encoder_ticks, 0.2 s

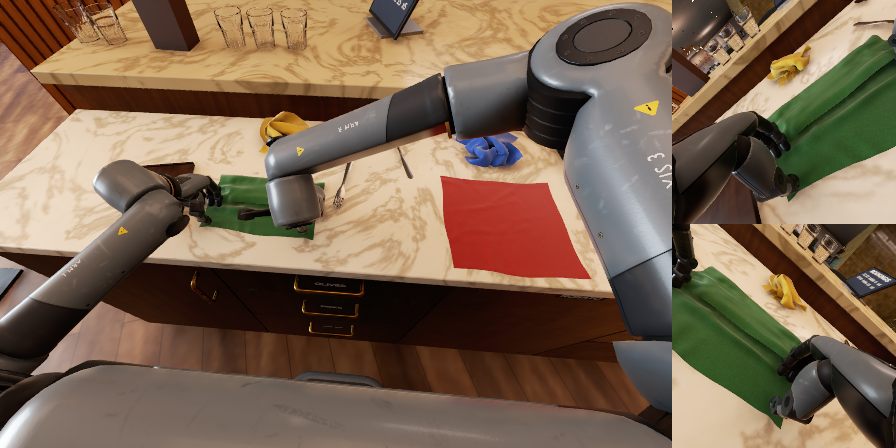R joints 102 22 -101 95 -119 67 -74, 472 107 16, -1 0 -100, 100 1 -1, 32, tips 17 24 123, 26 72 125, 6 73 124, -15 70 121. L joints -12 55 -6 129 32 -66 35, 483 337 16, 0 0 -100, -100 0 0, 35, tips 17 -21 123, 26 -73 124, 6 -72 124, -15 -73 121. Torso joints 706. Base. Head 5 56. Camera 121 6 529, 56 5 -83, 8 -100 0
3204,2298,898,3131,692,2805,1203,32,17,24,123,26,72,125,6,73,124,-15,70,121,1913,2676,1980,3519,2412,1292,2441,35,17,-21,123,26,-73,124,6,-72,124,-15,-73,121,706,0,0,2048,2102,2683

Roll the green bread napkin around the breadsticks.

3198,2294,896,3121,695,2800,1196,35,17,20,124,26,73,125,6,73,125,-15,73,121,1913,2674,1976,3515,2409,1296,2440,36,17,-21,123,26,-74,124,6,-73,124,-15,-71,121,706,0,0,2048,2102,2683
